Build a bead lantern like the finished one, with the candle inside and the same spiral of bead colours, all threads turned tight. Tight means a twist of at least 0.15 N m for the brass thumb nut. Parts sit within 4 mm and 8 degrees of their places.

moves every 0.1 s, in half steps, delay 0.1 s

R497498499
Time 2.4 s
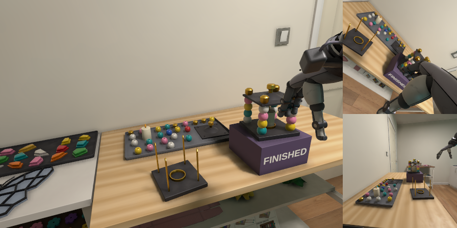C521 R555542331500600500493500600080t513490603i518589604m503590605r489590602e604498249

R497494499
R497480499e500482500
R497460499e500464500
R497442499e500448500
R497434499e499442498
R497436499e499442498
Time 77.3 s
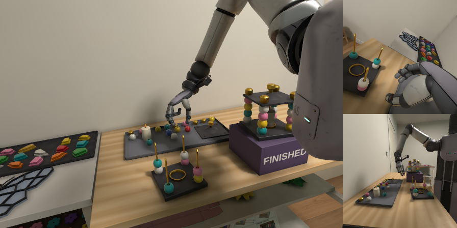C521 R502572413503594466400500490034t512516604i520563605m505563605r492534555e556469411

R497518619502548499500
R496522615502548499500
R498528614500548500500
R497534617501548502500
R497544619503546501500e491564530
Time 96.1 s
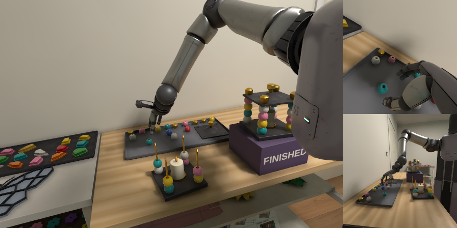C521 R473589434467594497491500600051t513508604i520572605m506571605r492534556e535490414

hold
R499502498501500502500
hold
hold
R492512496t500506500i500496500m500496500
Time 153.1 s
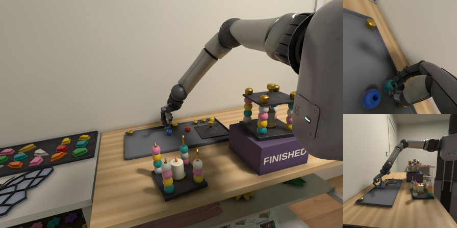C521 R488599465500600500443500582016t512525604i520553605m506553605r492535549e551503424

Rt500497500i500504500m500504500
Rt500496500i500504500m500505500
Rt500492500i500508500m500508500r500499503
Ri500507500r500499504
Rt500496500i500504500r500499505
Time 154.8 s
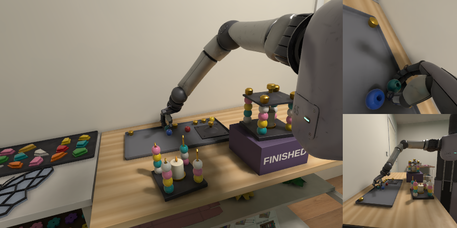C521 R488601465499600500442499582025t513520604i520557605m506557605r492534555e550505424

R501452496i499499500m500499500e527476504
R503470495t501509498i499497499m499497499r500500498
Rt501513497i499494498m499495498
Rr500500497
Rt501513497i499492498m500494498
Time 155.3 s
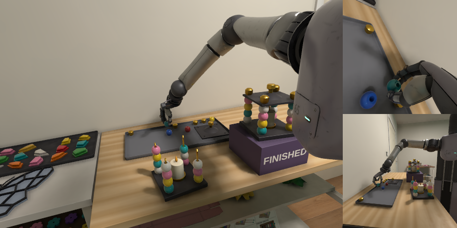C521 R488595464499600500442499582021t513522604i520556605m505555605r492534554e554501424

Rr500500498
Rr500500498
Rr500500498
R500496500
Rr500500498
hold
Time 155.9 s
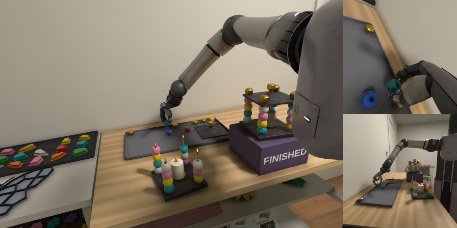C521 R488594464499600500442499582020t513522604i520556605m505555605r492534550e554501424

R501496497
Rr500501499
hold
hold
R506458479500506500500
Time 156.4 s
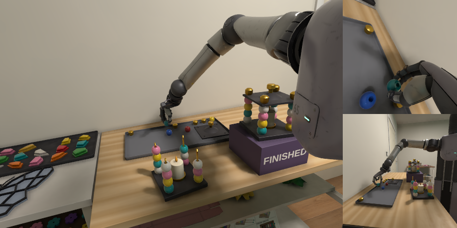C521 R488594464499600500442499582020t513522604i520556605m505555605r492535548e554501424

R512420454500512500500r500501499
R519398424500522500500
R526404401500530500500
R529418385499538498500
R531432378499544498500
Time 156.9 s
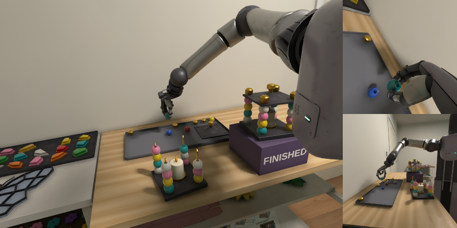C521 R491578450499600500455500590020t513522604i520556605m505555605r492536547e566494424

R534444373501548497500
R536454372502550499500e485466488
R536462372502550499500
R534468375499550498500
R534474373499550498500
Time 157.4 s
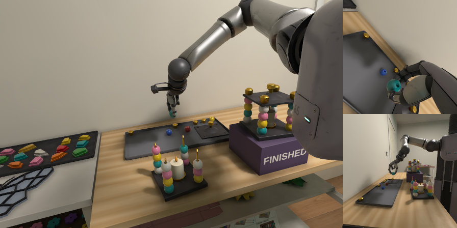C521 R498568425499600501488499599020t513522604i520556605m505555605r492536547e563486422

R533478371499550498500
R534484367499550498500
R537488363499550498500t500513496
R538492359500548500500
R537498357500544500500
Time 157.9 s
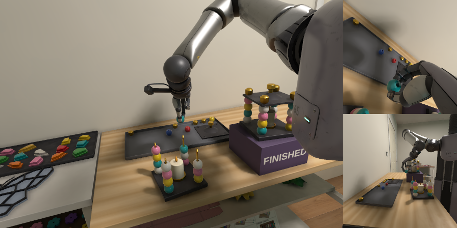C521 R504565402500600501519499598020t512522604i520556605m505555605r492536547e551480417

R537504357499538498500
R538510359499532498500
R534518379
R527526405497512499500
R518522441
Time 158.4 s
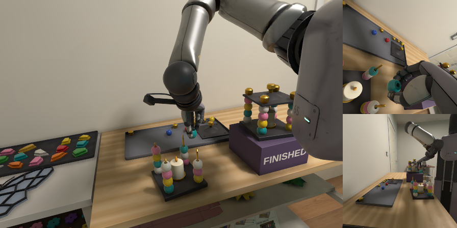C521 R511567374500600501541499591020t512522604i520556605m505555605r492536547e528477401

R509514470
hold
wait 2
R501498497
hold
R501502497
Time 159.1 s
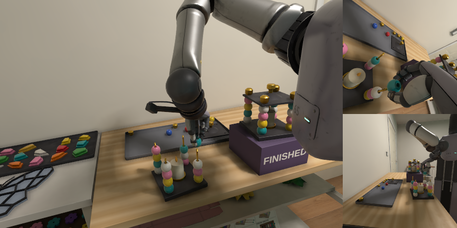C521 R512569370500600500542500591020t512522604i520556605m505555605r492536547e525478399

R501508497
R501516497
R499522498
R499530498
R499540498t502513497
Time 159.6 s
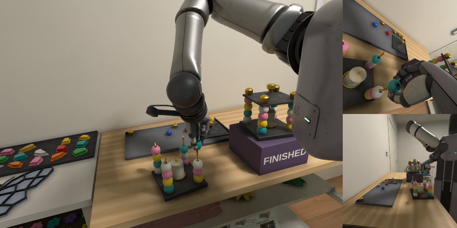C521 R512572370500600500542500591020t512522604i520556605m505555605r492536547e523480398

R501544497
R501544497
R501536497t501507498i499496499m500497499
R501522497t499500500i500501500m500500501
R499510498t500499500i500502500m500502500
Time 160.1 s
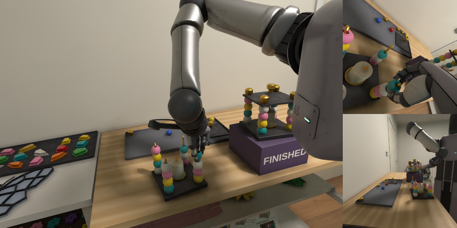C521 R512580370500600500542500591022t512521604i520556605m505555605r492536547e518485397

Rt500498500i500503500m500503500
Rt500497500i500504500m500504499
Rt500495500i500505500m500506500r500499502
Rr500499504
Rt501498500r500499504
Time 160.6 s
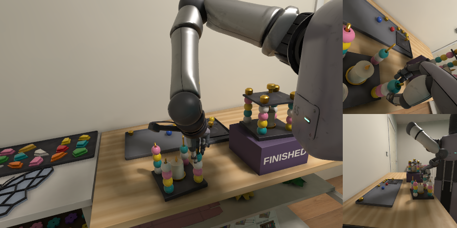C521 R512581370500600500542500591033t512516604i520562605m505562605r492535549e518485396

Rt501499500r500499505
Rm500501500r500499504e497484484
Rr500499504e492466463
Rr500500502e488452445
Re489450436
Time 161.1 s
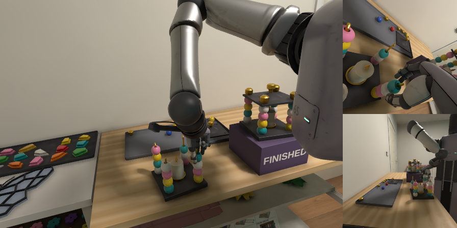C521 R512581370500600500542500591034t512516604i520563605m505563605r492533555e517481392

hold
hold
hold
hold
hold
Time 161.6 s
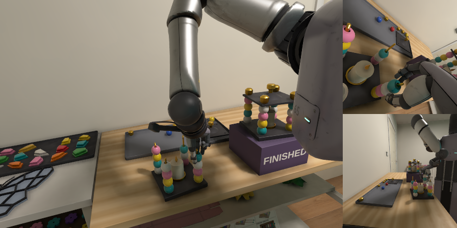C521 R512581370500600500542500591035t512516604i520563605m505563605r492534555e516477387

hold
R501472497
R503444501
R504412513
R506394532
R501396561
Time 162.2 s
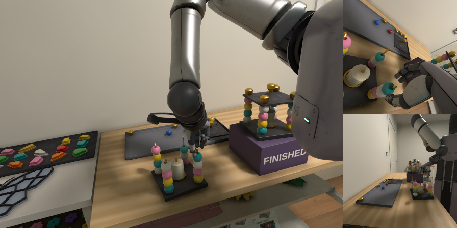C521 R512572371500600500542500591035t512516604i520563605m505563605r492534555e525469391

R497410587500498500500
R500432609
R507450622
R519466628502498499500
R526478624
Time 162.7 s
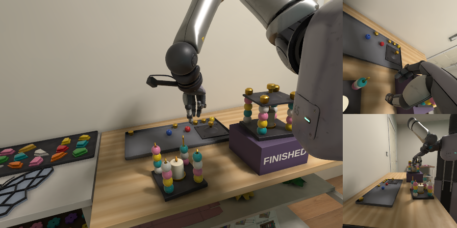C521 R513556391500600499541501591035t512516604i520563605m505563605r492534555e550465405

R528488596
R523494564502498499500
R517498539e533498504
R511500528e522490495
R511502522502498499500e507474477
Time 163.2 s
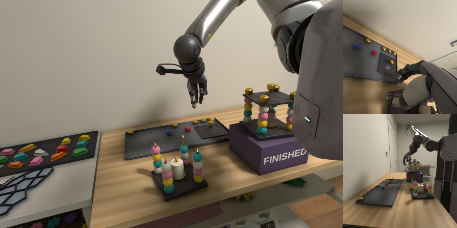C521 R517554407500600500540500592035t512516604i520563605m505563605r492534555e563466410

R515504518499498496500e476428422
R515500520499498498500e441390353
R512494523503500501500e435398342
R508490525e455438384
R514494535e486474444
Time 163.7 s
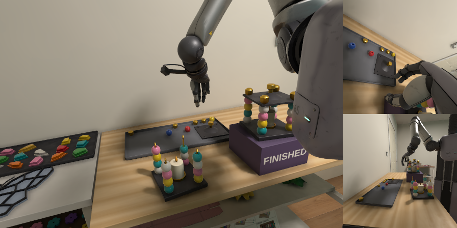C521 R520555411501600499539500592035t512516604i520563605m505563605r492534555e557452393

R535502562501498502500e499486471
R553510590e491490473
R557514610500496500500e469498477
R550518618e444510485
R541522623e427526501
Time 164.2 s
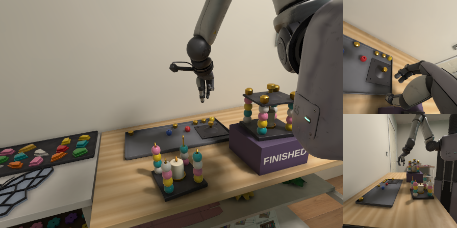C521 R528556427500600500538501592035t512516604i520563605m505563605r492534555e551449383

R538526627502496499500e434538528
R536532627e456546557
R535540625502496499500e479552576
R536548623e493562589
R535556619502496499500
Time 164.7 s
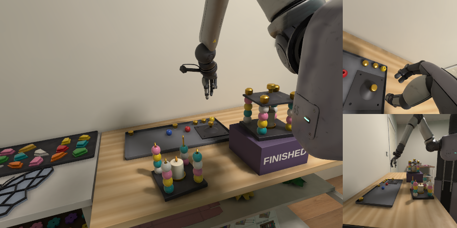C521 R536563453500600500536500593035t512516604i520563605m505563605r492534555e543458394

R533564613
R531576606
R527588594501498502500e521596590
R524596578
R518592553
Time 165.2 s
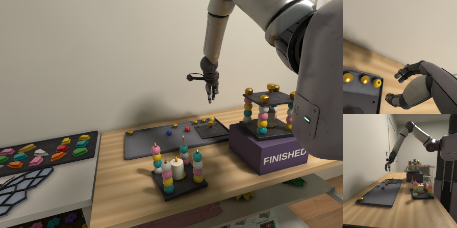C521 R542577476500600500534500594035t512516604i520563605m505563605r492534555e546475412

R510576530
R504546511
hold
hold
R499500498
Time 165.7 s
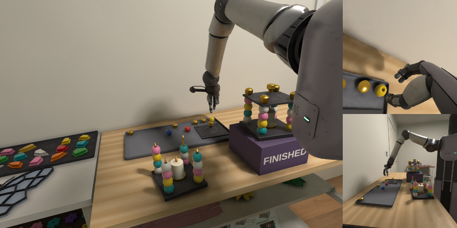C521 R544589481500600500534500594035t512516604i520563605m505563605r492534555e546484417

hold
hold
R499510498
R499526498
R499542498
R499548498
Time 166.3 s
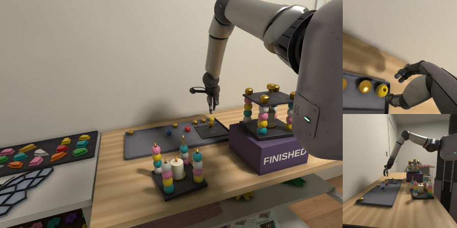C521 R544592481499600500534500594035t512516604i520563605m505563605r492534555e546487418

R499542498
R499534498
R499522498
hold
hold
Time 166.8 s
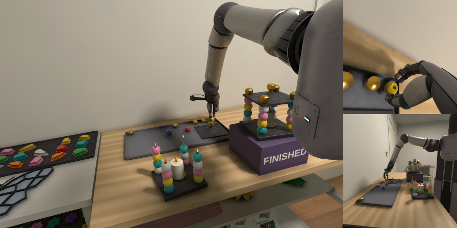C521 R543600481500600500534500594035t512516604i520563605m505563605r492534555e546493420

Rt500501500i500499500m500499500
Rt500504500i500495500m500495500
hold
Rt500504500i500495500m500495500
Rt500504500i500495500m500495500
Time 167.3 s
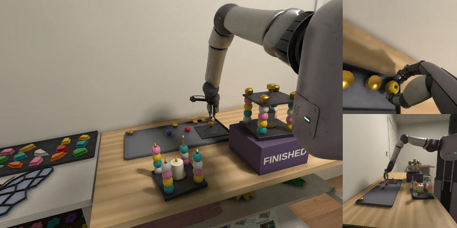C521 R544600481499600500534500594026t513519604i520558605m505558605r492534555e546493420

hold
Rt500503500
Rt500502500i500499500
Rt501506499i499497499m500498499r500500499
Rr500500497
R499494498t501508498i499495499m500496499
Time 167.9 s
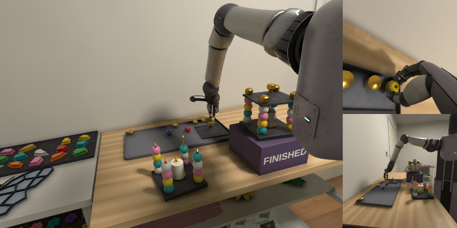C521 R543600481499600500534500594021t513521604i520555605m505555605r492534554e546493420

R497494492
R494494487499500498500t500506499r500500498
R492498484m500497499
R492500482
R494502483t500505499m500496498r500501499
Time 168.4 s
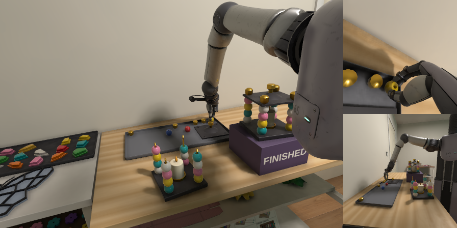C521 R542599480500600500534500594017t513524604i520553605m505554605r492534551e545492419

R496504489m500496499
Rt500502500i500499500m500498500
Rt500499500i500501500m500501500r500499501
R499504498t500498500i500502500m500502500
Rt500497500i500503500m500504500
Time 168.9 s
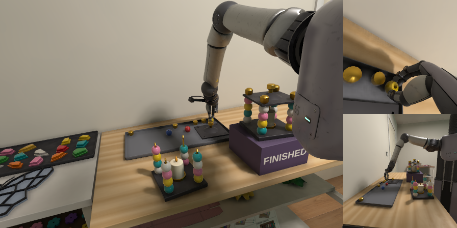C521 R542600478500600500534500594019t512523604i520554605m505554605r492534551e545492419

Rt500496500i500504500m500505500
Rt500493500i500508500m500508500r500500501
Rm500506500r500500503
Rt500497500
Rm500501500r500500503
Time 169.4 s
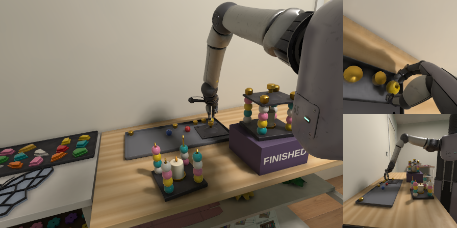C521 R542600478500600500534500594035t512515604i520563605m505563605r492534554e545492419

hold
hold
R501472497502498499500
R501448497502496499500
R501436497501490502500
R503442497501484502500
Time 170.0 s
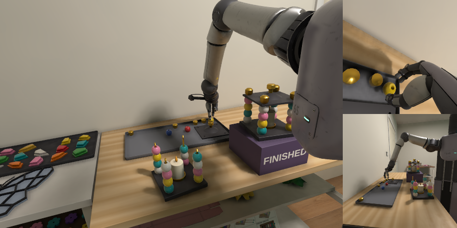C521 R542596479500600500533500595035t512515604i520563605m505563605r492534555e545489418

R503460497
hold
R501492497
hold
hold
hold
